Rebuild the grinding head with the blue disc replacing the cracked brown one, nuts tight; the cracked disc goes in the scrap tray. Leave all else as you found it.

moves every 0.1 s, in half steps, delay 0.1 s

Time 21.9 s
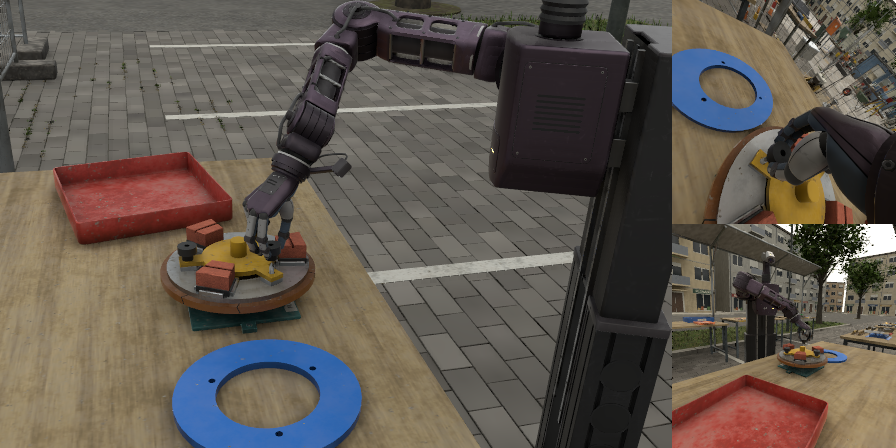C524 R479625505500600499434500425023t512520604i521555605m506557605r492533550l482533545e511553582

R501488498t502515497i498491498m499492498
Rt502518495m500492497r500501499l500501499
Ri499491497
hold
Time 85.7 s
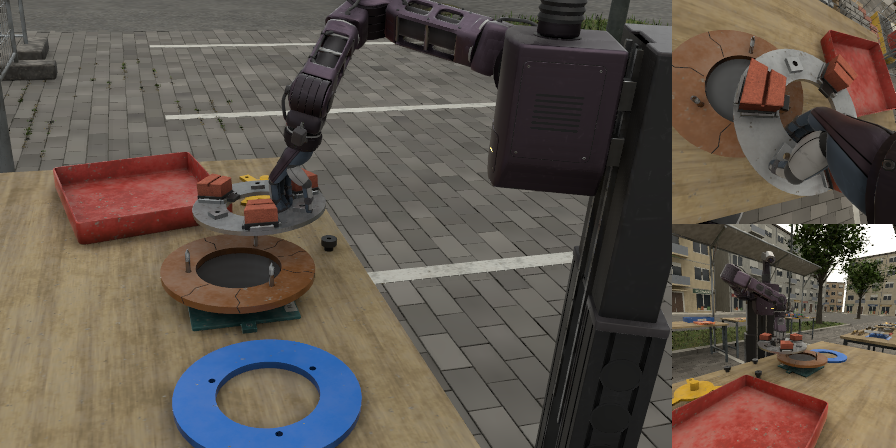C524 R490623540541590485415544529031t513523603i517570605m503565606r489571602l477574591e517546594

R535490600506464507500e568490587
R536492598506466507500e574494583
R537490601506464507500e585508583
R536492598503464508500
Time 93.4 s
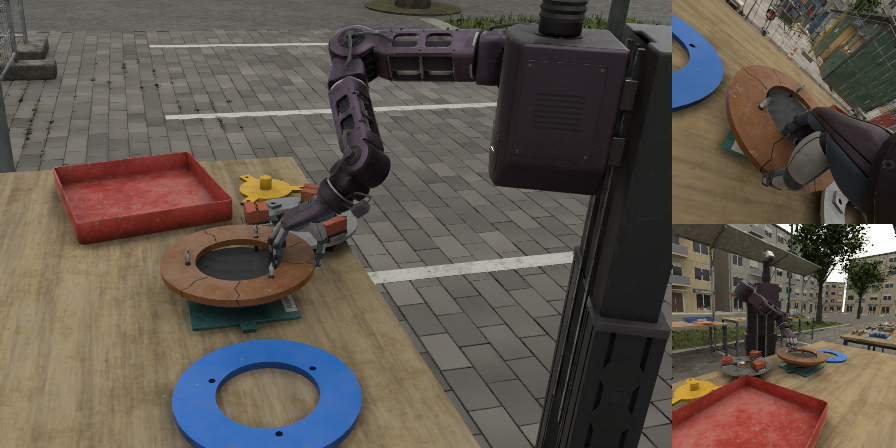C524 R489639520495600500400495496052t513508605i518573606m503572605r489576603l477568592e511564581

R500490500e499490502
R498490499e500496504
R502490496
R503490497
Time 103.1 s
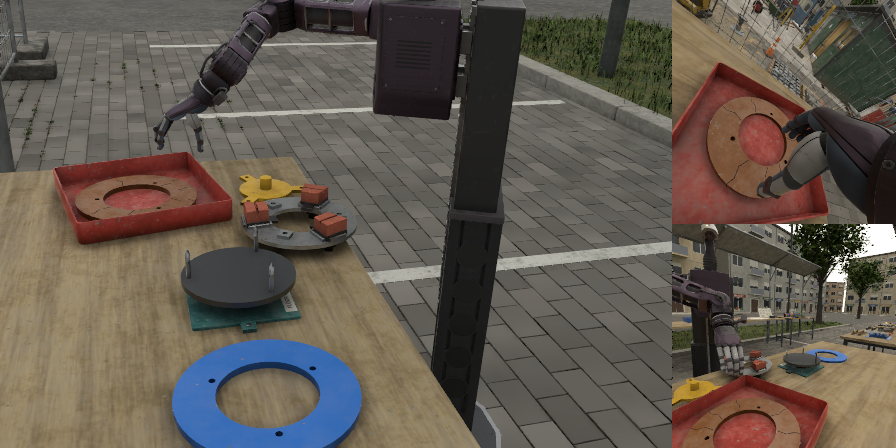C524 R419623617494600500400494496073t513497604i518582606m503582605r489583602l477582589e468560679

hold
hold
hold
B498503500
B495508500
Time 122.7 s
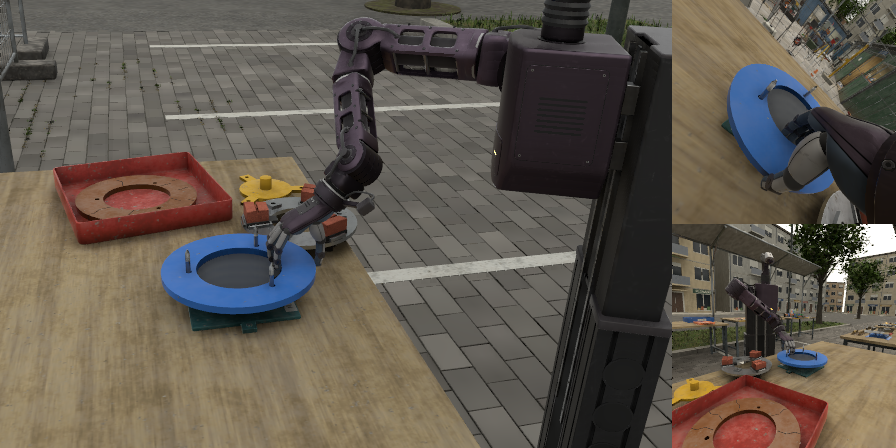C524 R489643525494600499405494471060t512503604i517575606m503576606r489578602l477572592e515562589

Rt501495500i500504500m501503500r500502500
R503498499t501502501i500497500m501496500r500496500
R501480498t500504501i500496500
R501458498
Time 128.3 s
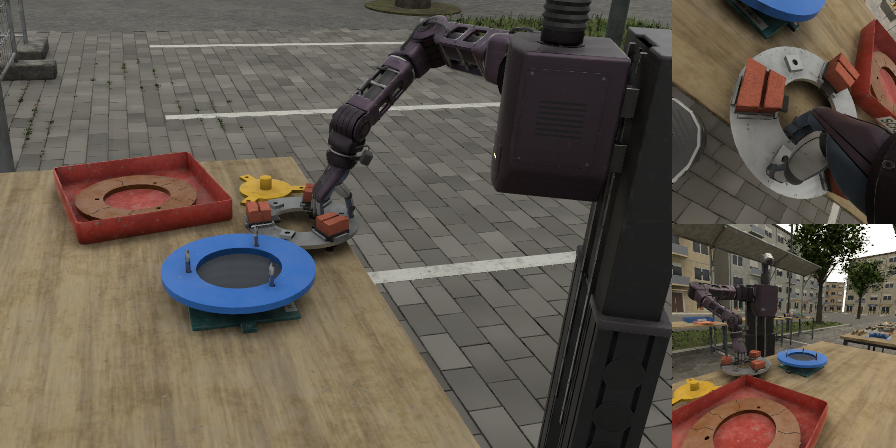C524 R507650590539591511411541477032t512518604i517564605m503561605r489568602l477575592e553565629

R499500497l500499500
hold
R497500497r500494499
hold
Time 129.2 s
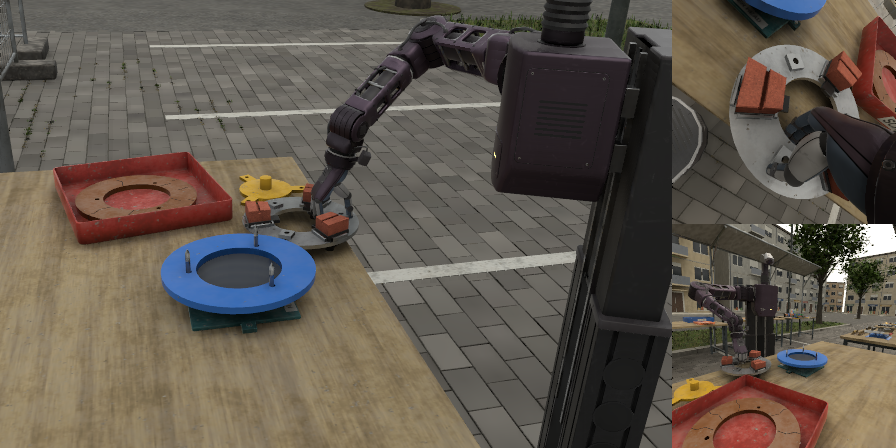C524 R506651589540591511412541477029t513518604i518562605m504558605r489566602l477573592e552565629

R499494497
R499488497500500500500
R499482497500500500500
R500472496502500501500
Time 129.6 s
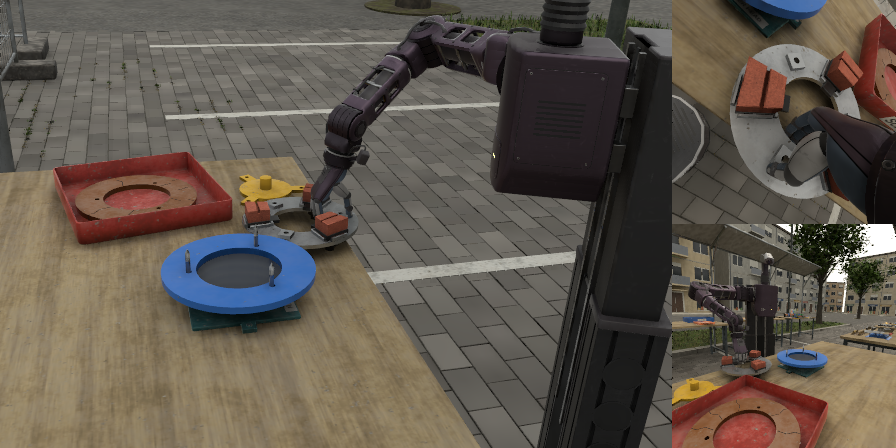C524 R506650589542590511413544477029t513519604i518562605m504558605r489566602l477573592e551565628

R500460496501500503500
R500444496
R499430497
R497414497
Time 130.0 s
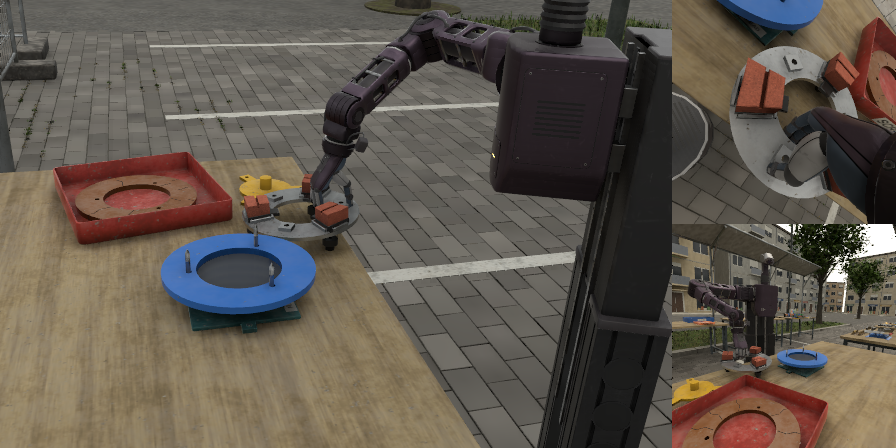C524 R506642589544589512414546478030t513519604i518564605m504559606r489567602l477573592e552562629

R497410497498500508500
R500416496e525470507
R500422496e523470506
R500438496m500485494l499498500e523482508
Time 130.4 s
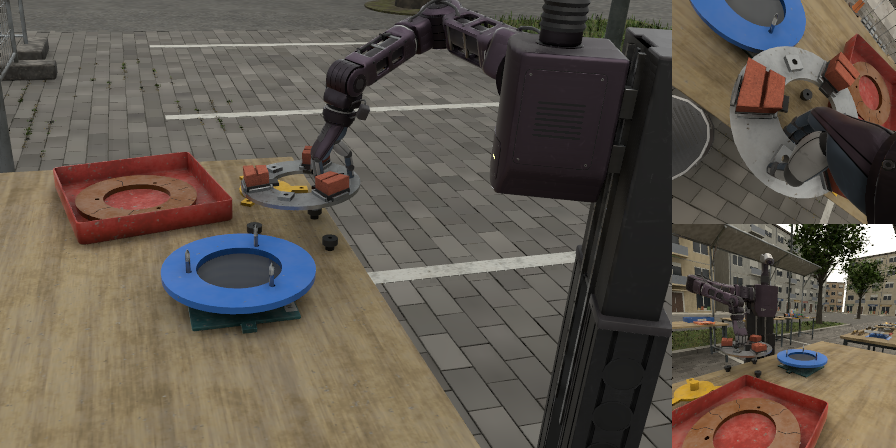C524 R506626589544589511414545478030t513519604i518564605m504559606r489567602l477573592e556556630

R499466497e514494504
Re513502506
hold
Rl499497501
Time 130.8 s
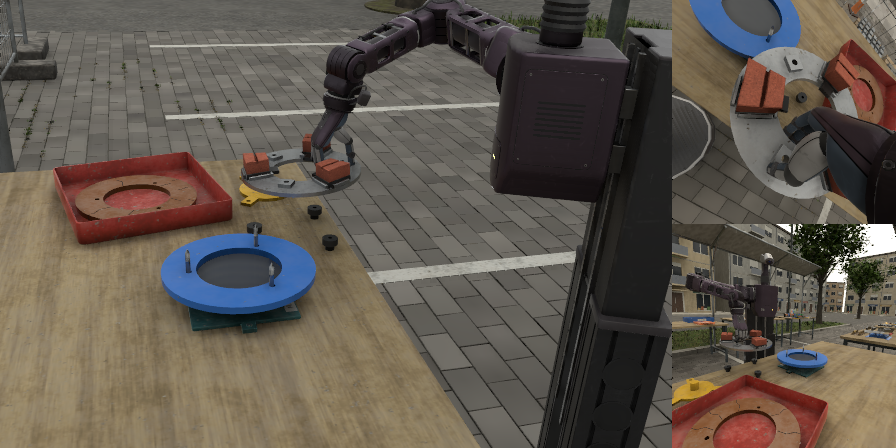C524 R506621589544589511414546478030t513519604i518564605m503559606r489567602l477572591e557554631

hold
R499490488498504508500e502492501
R493490472500508509500e485490493
R483492450500516509500t506542478l499499500e467492485
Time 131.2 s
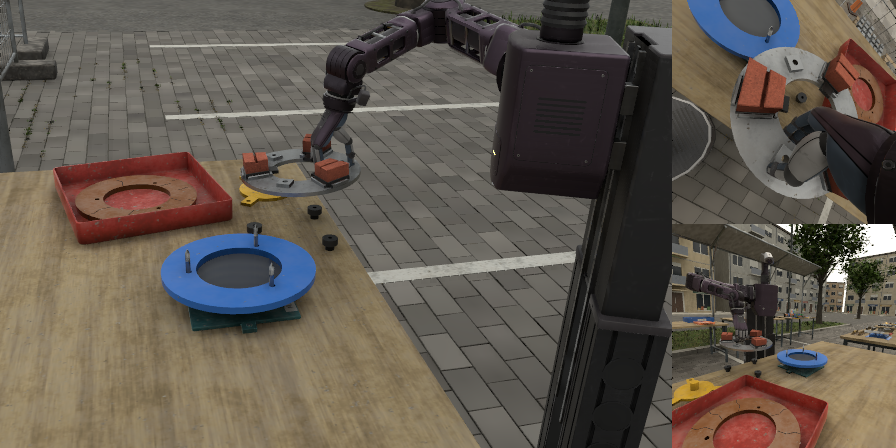C524 R506621588544589510413545479030t513519604i518564605m503559606r489567602l477572592e557553631

R476494427500524509500e450496475
R470492411500528509500e435494464
R469494404500532509500e429496454
R468494402499534511500e427498444
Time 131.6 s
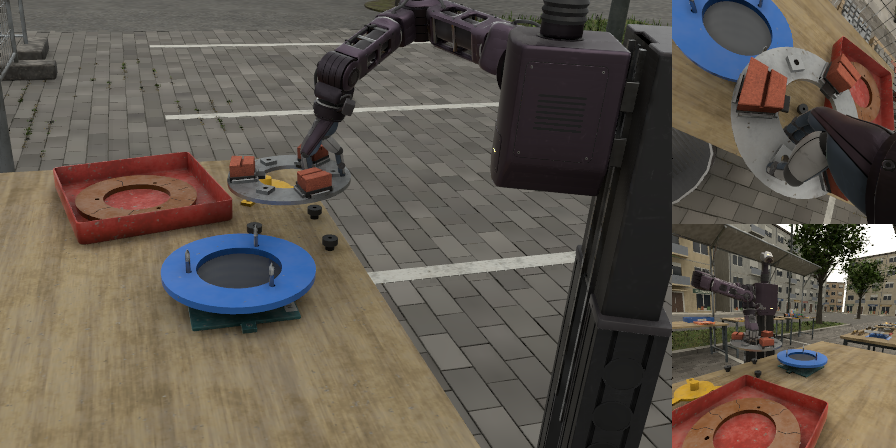C524 R501622573545589504411545495030t514519604i518564605m503559606r489567602l477572592e545552624

R467494401499534511500e429494439
R468492402501534512500e429484425
R468492402501534512500e430478413
R468492402502534510500e437472407
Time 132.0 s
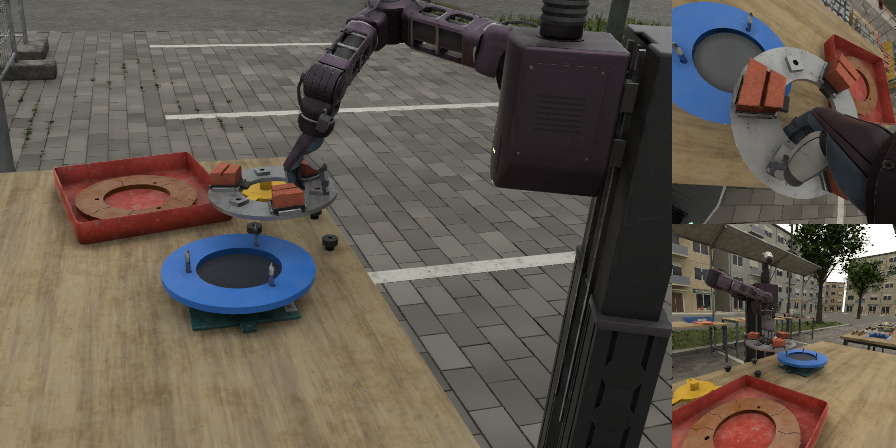C524 R494622552543590493412543518030t514519604i518564605m503559606r489566602l477572592e528551610

R468494403502534510500e444476401
R468492402502534510500e451480396
R468492402504534511500e460476391
R468492402504534511500e467484390
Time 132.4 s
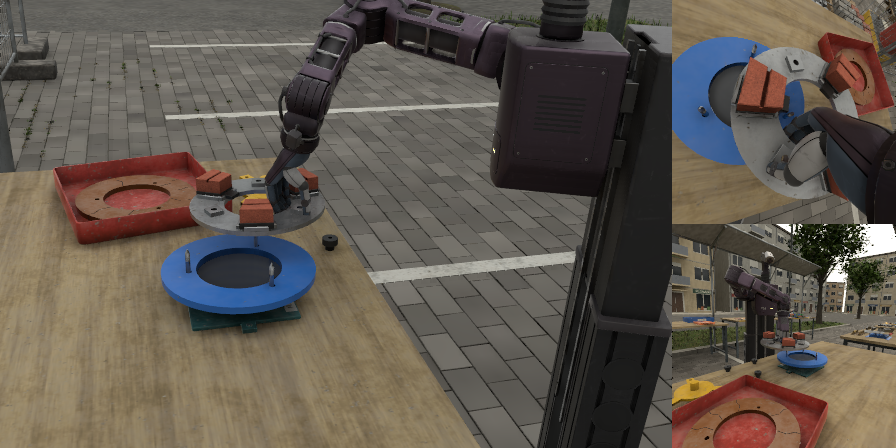C524 R486623531539591483418542539030t514519604i518564605m503559606r489566602l477572592e516547590

R468492402504534511500e473498391
R470496407505532509500t504542478m501485493r500493499l499498500e479522402
R473502415505528509500e484546415
R482512439505522509500e491548439
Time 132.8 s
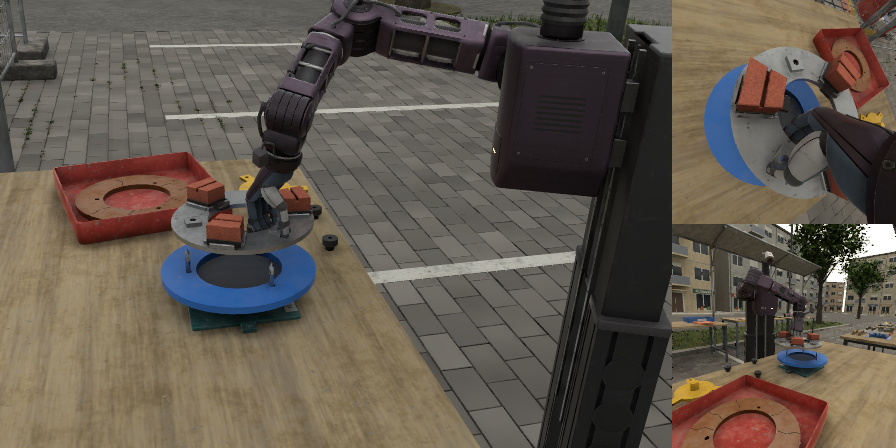C524 R479623510532591475429540558030t513519604i518564605m504559606r489566602l477572591e510548568

R492520470t504542479l499497501e496544470
R499516493
R502504501504500506500
R501494503506500507500
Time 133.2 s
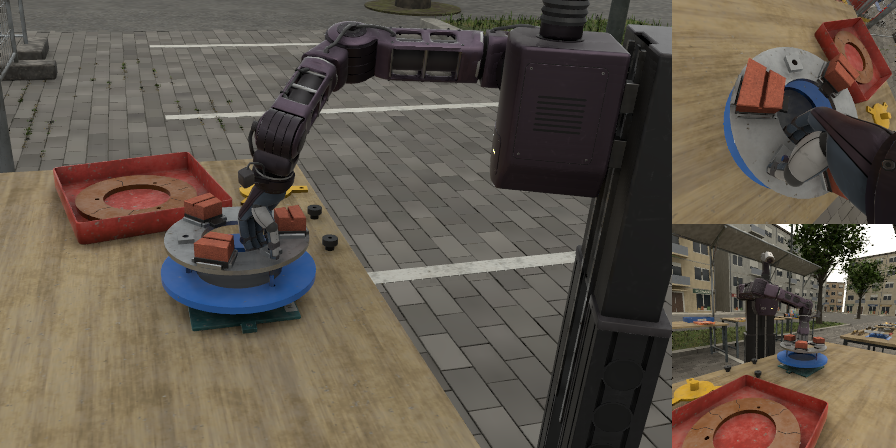C524 R477628504529592473433540563030t513519604i518564605m504559606r489566602l477572592e509559560

R502492501507500508500
R502492501509500509500
hold
hold
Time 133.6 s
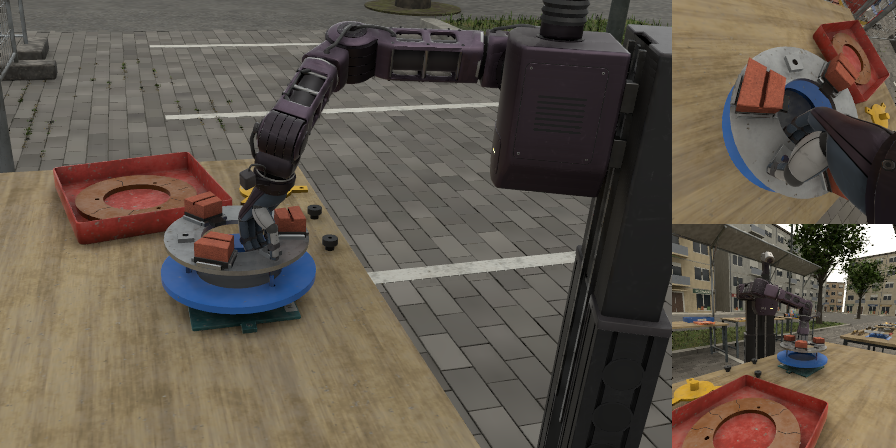C524 R477629504527593474432538563030t513519604i518564605m504559606r489566602l477572592e509559560

R504492502505500504500e500508504
R503496503
R503502503503500503500
R502504501505498504500e503514503
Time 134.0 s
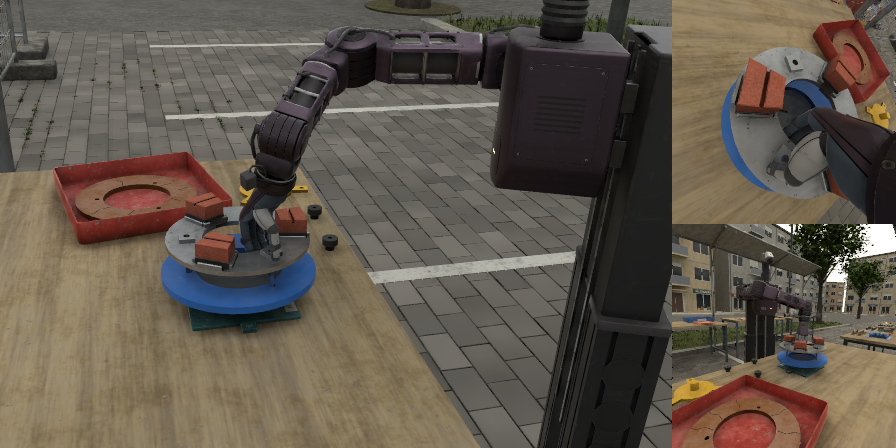C524 R477629505527592473433538563030t513519604i518564605m504559606r489566602l477572592e509561561

R503506499
R503506499506500505500
R503506499
R502504501
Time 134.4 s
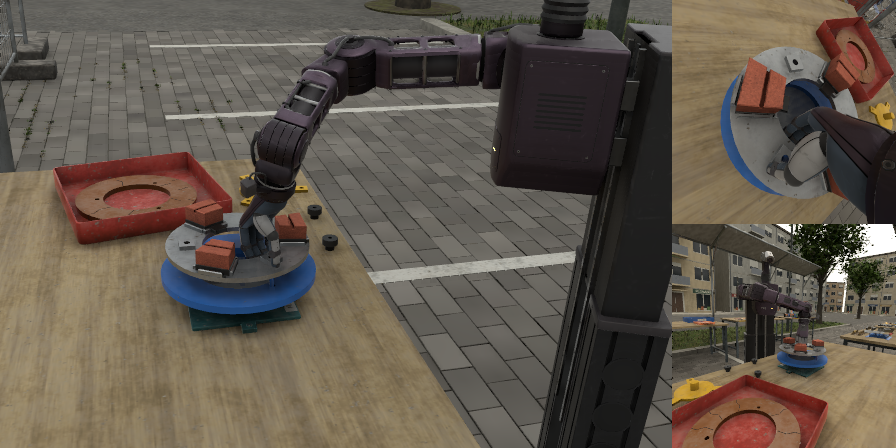C524 R477632505528592473432539563030t513519604i518564605m504559606r489566602l477572592e509564561

R502508501
R502510501
R503512499
R503512499r501493498l499499500
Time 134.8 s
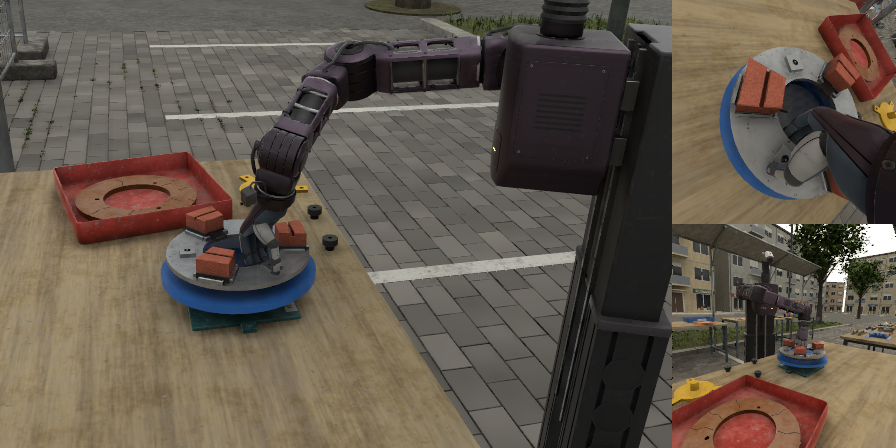C524 R477636505528592473432539563030t513519604i518564605m504559606r489566602l477572592e509567561

R502514501e503522499
R500510500505500504500e504524502
R502504501e503514499
Rl499497501e502502496
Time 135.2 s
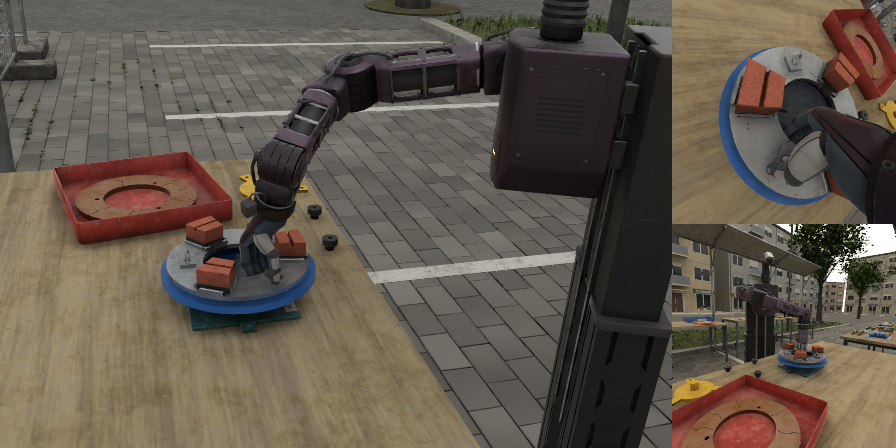C524 R477640505528592473433539562030t513519604i518564605m504559606r490566602l477572591e510572561

Re500496496
Re498490495
hold
Rl499499500
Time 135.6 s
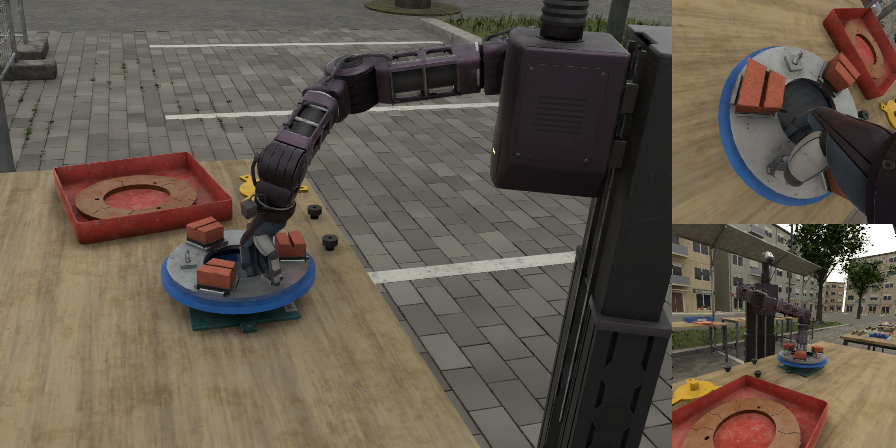C524 R478641505528592473433539563030t513519604i518564605m504559606r490566602l477572592e510573561

hold
hold
R502490501
Rl498497501
hold
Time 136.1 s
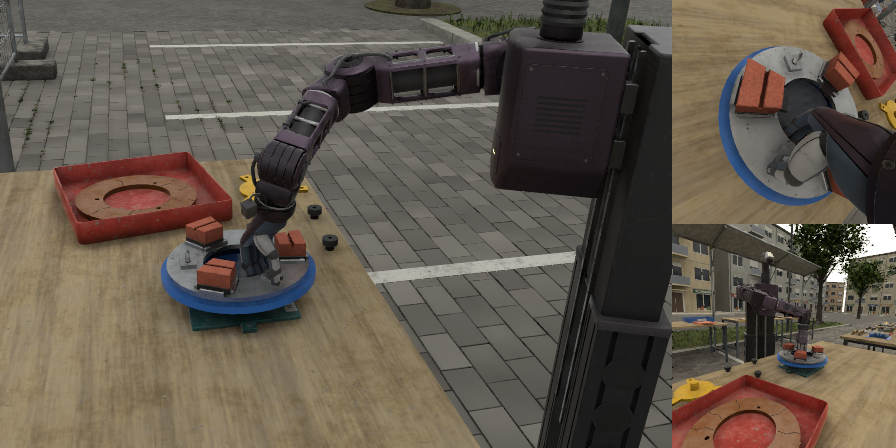C524 R478640505528592473433539563030t513519604i518564605m504559606r490566602l477572592e510572561

hold
R503496499500500500500t502523493i499486497m500492497r500497499l500499500
R500496500t499500500i500499500m500499500r500500501l501500500
R499494502t500498500i500502500m500502500r500502500l501501500
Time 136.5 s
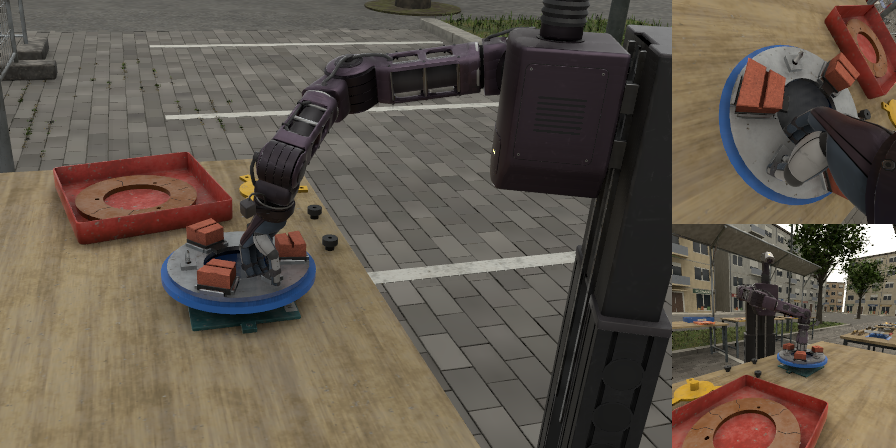C524 R478641505530591471433542562030t513519604i518564605m504559606r490567602l477572592e510573562

R499492502t500496500i500504500m500504500r500504500l499504499
R499494502t500489500i500509500m500510499r500510500l499508498
R499494502t500484500i500514500m500514498r500515499l499510497
Rt500489500m500513498r500511500l500505498
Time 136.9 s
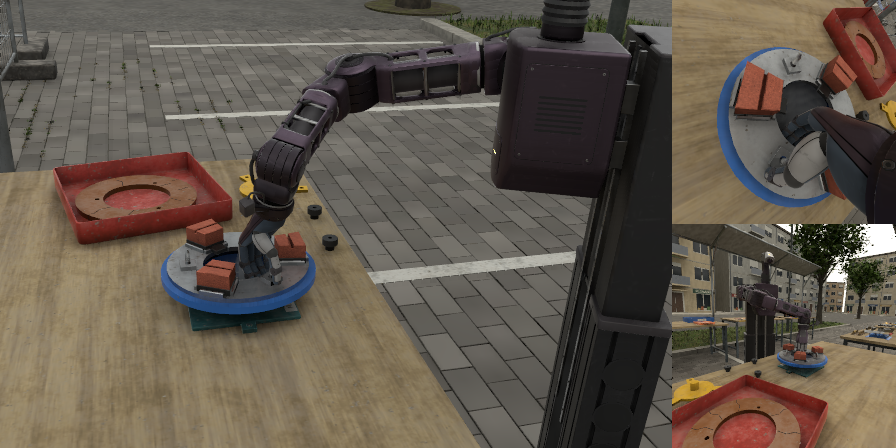C524 R477640505529592472433540562046t513511604i518572606m504568606r490574602l477579590e510572562

R502500501t500496500i500502500m500506499r500502500l499500500
Rt500501500i500498499m500499500r500493500l500497501
Rt500502500i500497499r500492500l499497501
Ri500498499l500497501
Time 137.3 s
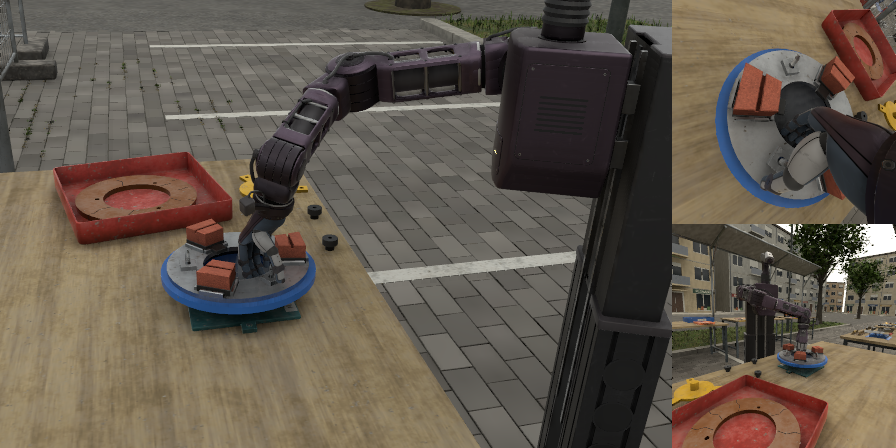C524 R477640505528592473432539563060t513504604i518576605m504576605r490578602l477577591e510572562

Ri500498500m500499500
R503496499t500498500i500501500m500502500r500502500l499504499
R501480498e497480501
R500460500e496462505
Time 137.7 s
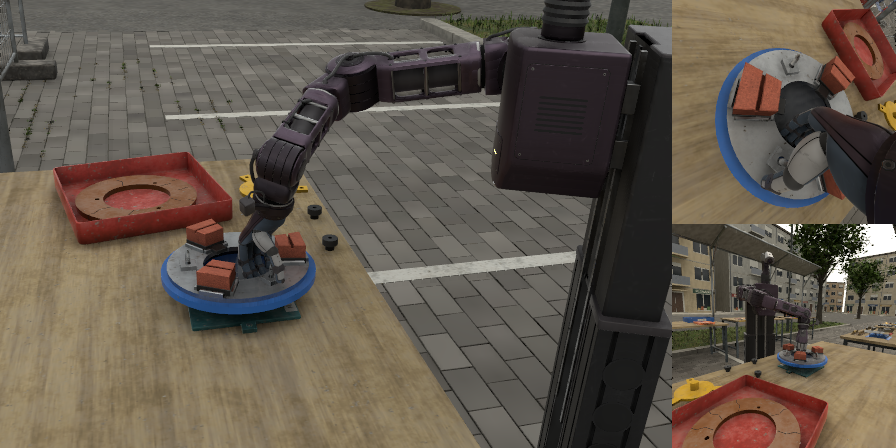C524 R477639506529592473433539563059t513504604i518575605m504575605r490575602l477575592e510572562

R502434505e495432506
R501418518502500501500t500499500
R497436549505500504500
R494468585506500505500
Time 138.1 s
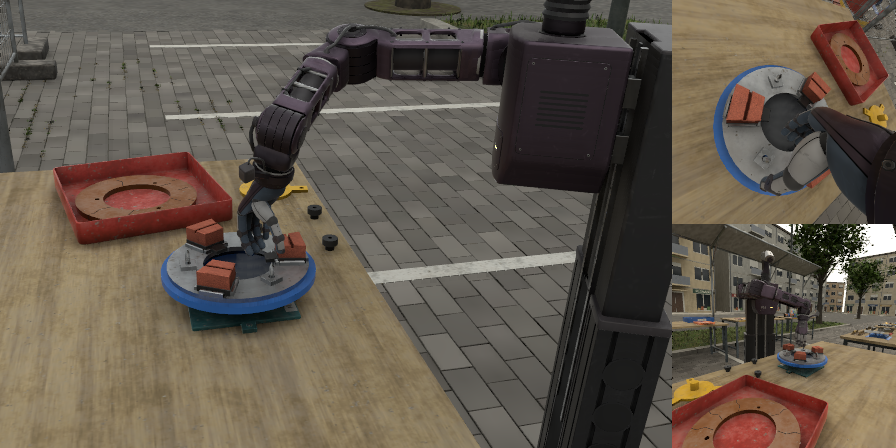C524 R476626508527593474432538563061t512502604i518576605m504576605r490577602l477578591e509560564

R492488604506500505500e517402550
R491496610506500507500e520402547
R490494612507502508500e525446565
R493498607506500505500e525486575
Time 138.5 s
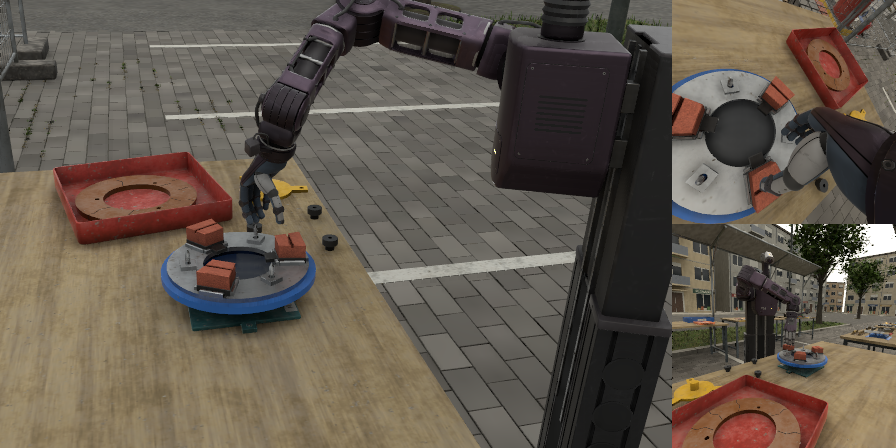C524 R474623530523595478431532564062t512502604i518576605m504576605r490577602l477578591e512545576

R491498606506500505500
R491498606508500506500
R491498606508500506500
R492498604507500508500
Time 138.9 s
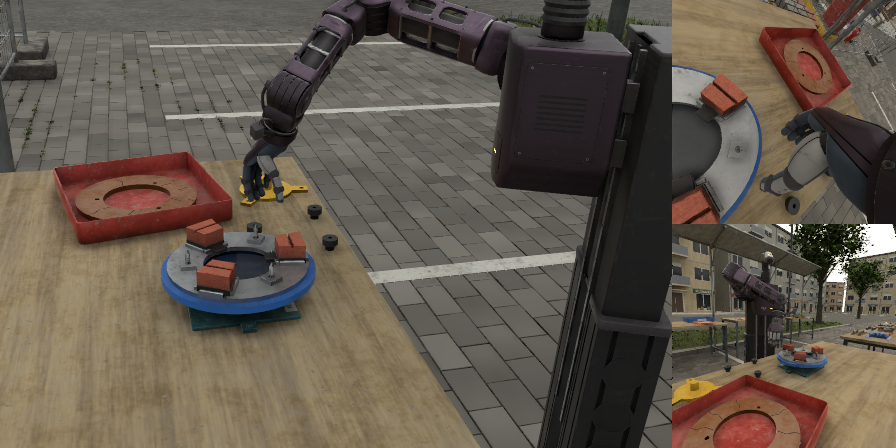C524 R472623554519597482429526566062t512502604i518576605m504576605r490577602l477578591e517543591

R492498604507500508500
R491498606507500508500
R490498603508500506500e542522561
R491498606508500506500
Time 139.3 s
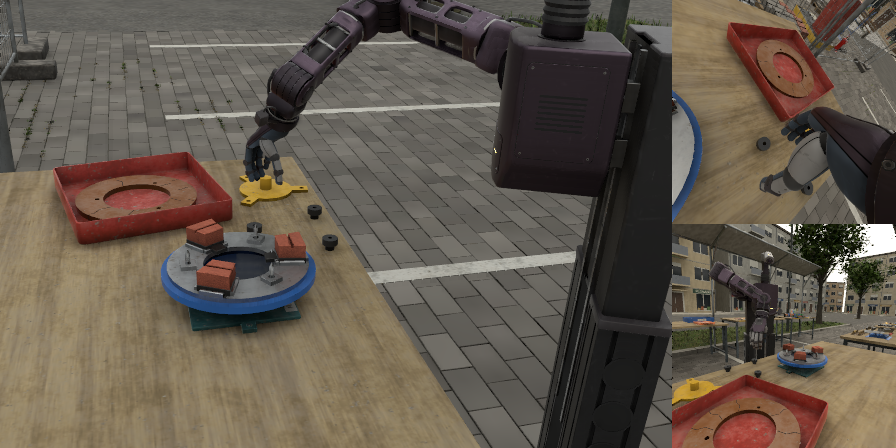C524 R469623577514598487428519567062t512502604i518576605m504576605r490577602l477578591e525544605

R492500604506502507500e546526554
R492498604507502508500e543524546
R491498606507500508500
R491496606507500508500
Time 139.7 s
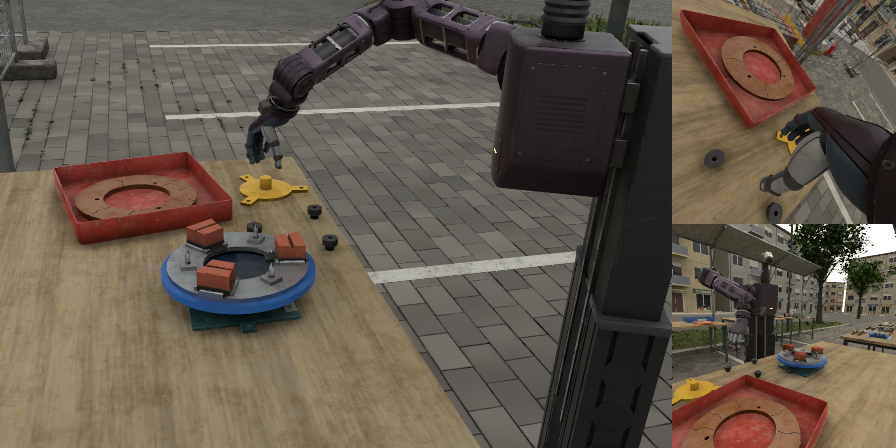C524 R467623600509599492428512568062t512502604i518576605m504576605r490577602l477578591e535550616

R492498604507500508500
R492498602508500506500
R491498606508500506500
R492504604507500508500
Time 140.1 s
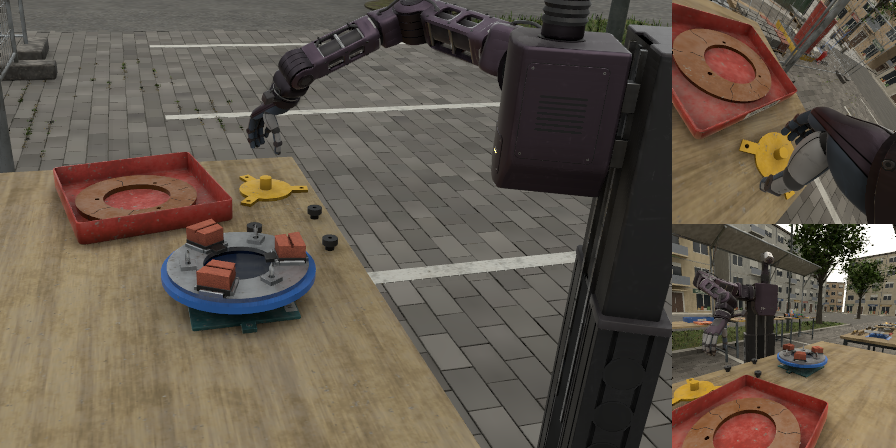C524 R465623622505600496427506568062t512502604i518576605m504576605r490577602l477578591e541553622

R493528591506500507500
R494552574504502506500
R495574544
R498586514504500502500
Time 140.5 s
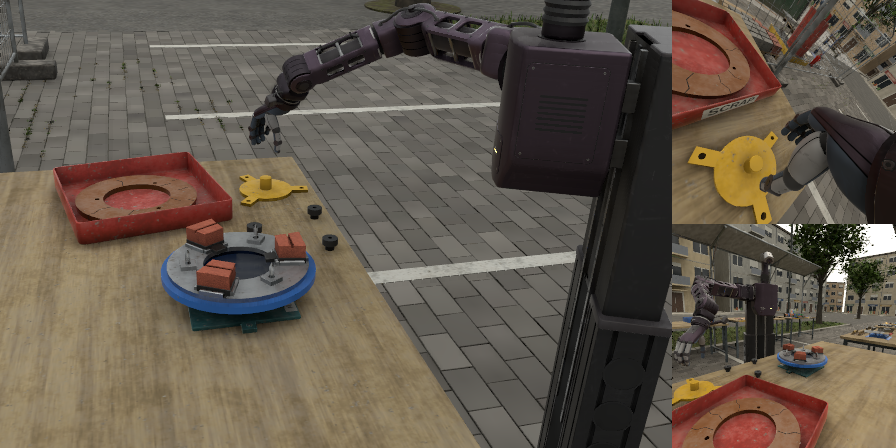C524 R463631641501600499427501569062t512502604i518576605m504576605r490577602l477578591e543559624

R501572498
R502548496
R502520496
hold
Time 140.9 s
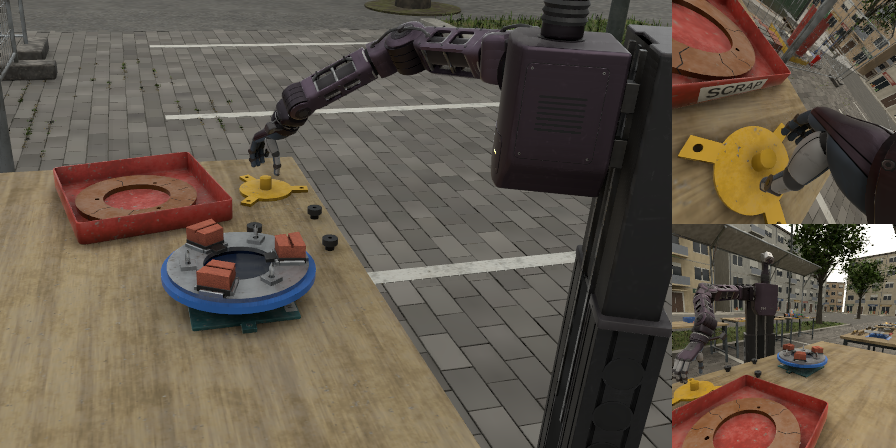C524 R463644642500600501427500568062t512502604i518576605m504576605r490577602l477578591e540568621

hold
R501498498
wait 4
R502498496
hold
hold
R502498496
hold
hold
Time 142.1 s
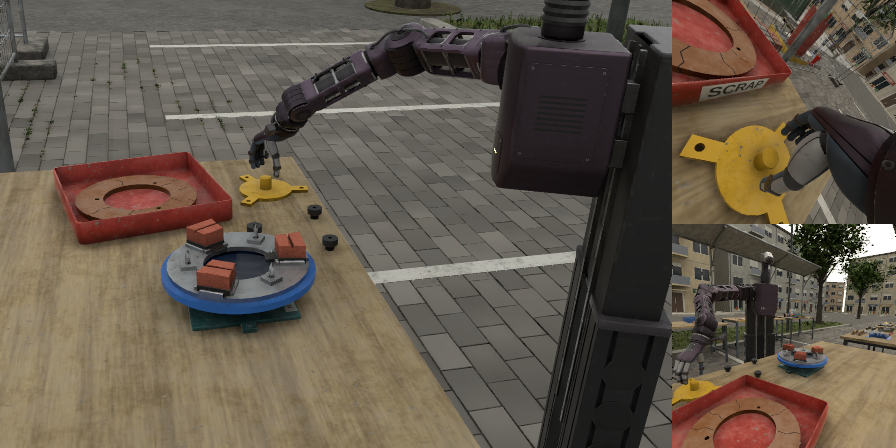C524 R462644642500600501427500569062t512502604i518576605m504576605r490577602l477578591e539568620

Ri500501500
Rt500497500i500504500m500503500r500494500l500499500
Rt500492500i501508501m500507501r500474492l502484502
Rt500489499i502508500m501511500r501459472l505462492
Rt500491499i502508499m502510500r502466458l506456470
Rr502483465l503473459
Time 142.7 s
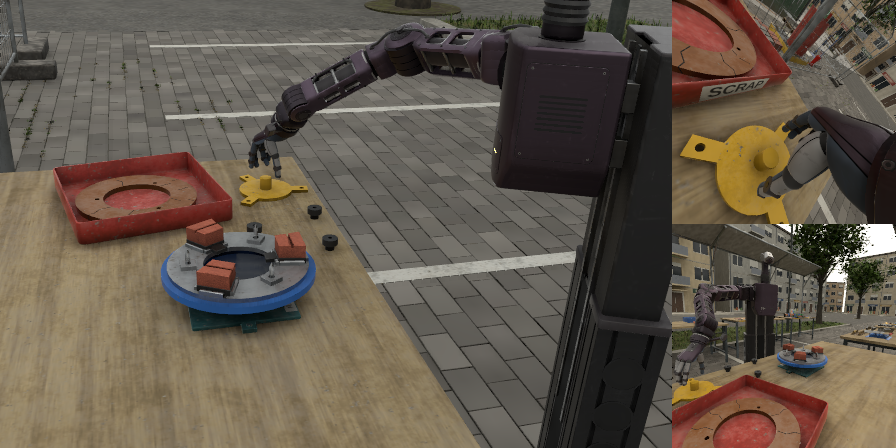C524 R462644642500600501427500569077t512495604i519585606m504583606r490550593l479559593e539568620

Rr501496483l501493468
Rm500501500r500500496l499502487
Rr500500496l500501496
R501506498t500511501i500488501m500489500
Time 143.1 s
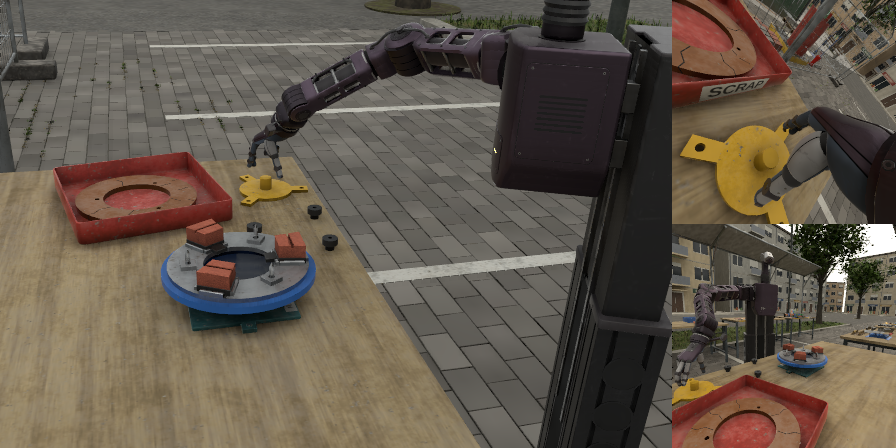C524 R462644642500600501427500569081t512490603i520589604m506589605r492533559l482533552e539568620

R502520496499500502500
R502532496t500514501i500488500m500489500
R502532496t500511500i500490500m500489500
R502524496t500505500i500499500m500497500l500500499
